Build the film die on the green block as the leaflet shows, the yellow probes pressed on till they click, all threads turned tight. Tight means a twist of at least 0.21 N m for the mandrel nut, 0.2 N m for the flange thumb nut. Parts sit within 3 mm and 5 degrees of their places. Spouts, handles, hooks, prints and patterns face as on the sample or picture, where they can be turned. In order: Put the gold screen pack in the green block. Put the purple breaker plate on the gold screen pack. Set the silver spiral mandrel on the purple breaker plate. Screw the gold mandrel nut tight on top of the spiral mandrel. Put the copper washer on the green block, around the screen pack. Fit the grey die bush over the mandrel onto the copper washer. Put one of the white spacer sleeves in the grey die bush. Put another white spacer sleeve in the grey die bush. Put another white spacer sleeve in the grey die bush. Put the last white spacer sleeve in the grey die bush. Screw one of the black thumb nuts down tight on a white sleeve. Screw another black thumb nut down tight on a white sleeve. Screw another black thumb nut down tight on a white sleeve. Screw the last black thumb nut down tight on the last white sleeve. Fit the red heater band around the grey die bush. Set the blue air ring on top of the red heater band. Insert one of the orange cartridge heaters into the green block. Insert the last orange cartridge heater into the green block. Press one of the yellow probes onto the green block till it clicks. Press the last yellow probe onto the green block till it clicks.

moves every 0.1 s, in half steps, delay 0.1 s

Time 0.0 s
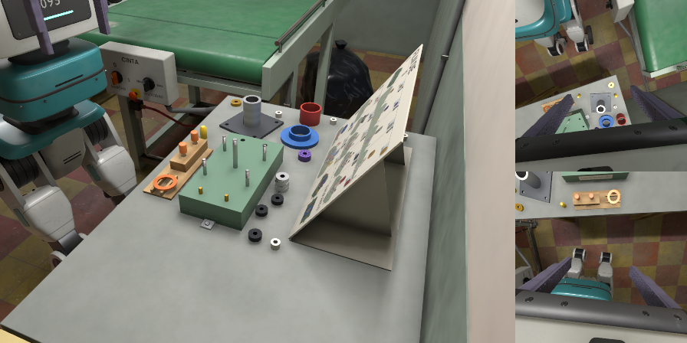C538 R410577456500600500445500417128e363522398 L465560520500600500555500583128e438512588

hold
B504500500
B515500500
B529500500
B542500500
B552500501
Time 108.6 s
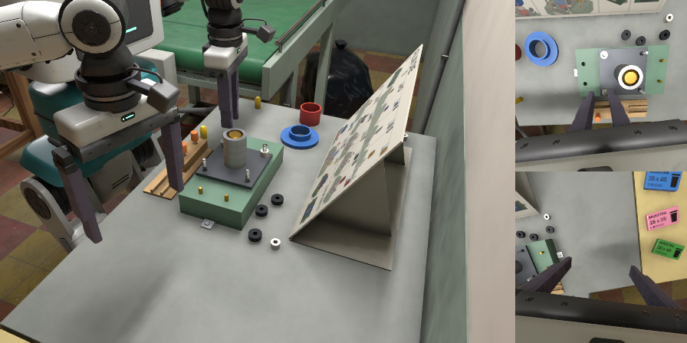C538 R457601357501600500433500426128e384548349 L490612444504600498469500405028e512535518

L597488553494520482500
L597492553494520482500
L597492553493520484500e496520589
L597494553492520483500e491524591
L597492553492520483500e487532589
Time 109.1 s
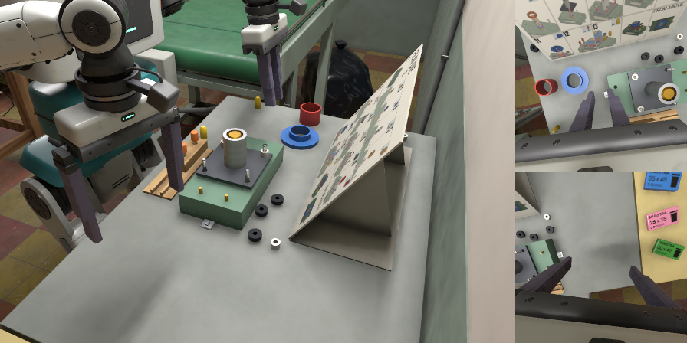C538 R457601357501600500433500426128e384548349 L516609459518598490452500412028e512541543

L595492552491518485500e483534584
L595490552491518485500
L595490552491520485500
L595492552489520484500
L597494549488520485500
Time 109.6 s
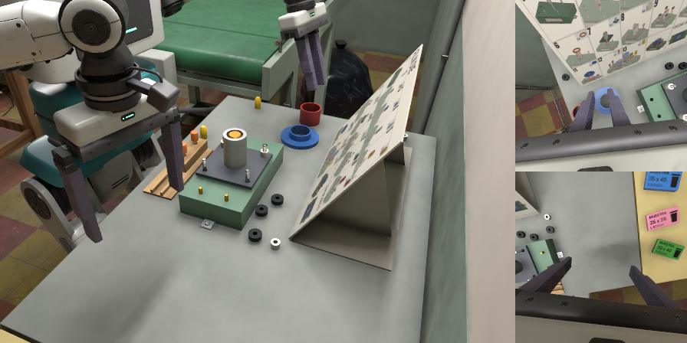C538 R457601357501600500433500426128e384548349 L542607473528593476436500423028e506552564

L596500546490520486500
L600506541488518485500
L600516532487518487500
L598528521489518488500
L595540510490516489500
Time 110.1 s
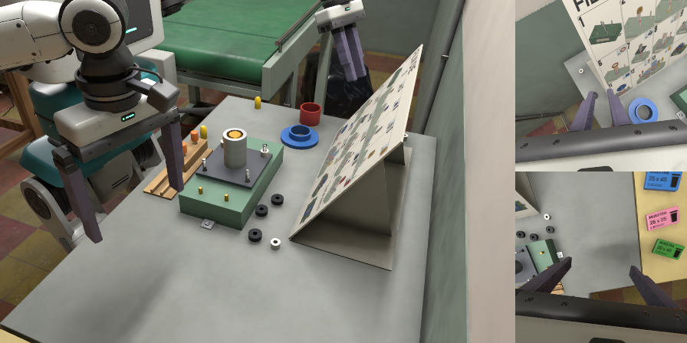C538 R457601357501600500433500426128e384548349 L569609484533586460424499435028e503560571

L589554494489514491500e523506470
L581566480491510492500
L569574468494508494500
L557580458496506495500
L544572456
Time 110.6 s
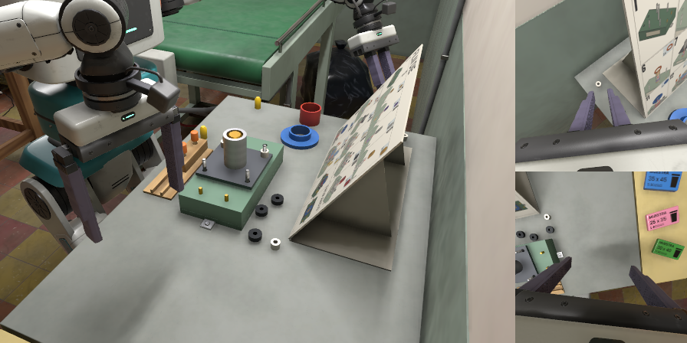C538 R457601357501600500433500426128e384548349 L591626481533580451417500444028e511564559

L530558462
L516536475
L506516487
hold
hold
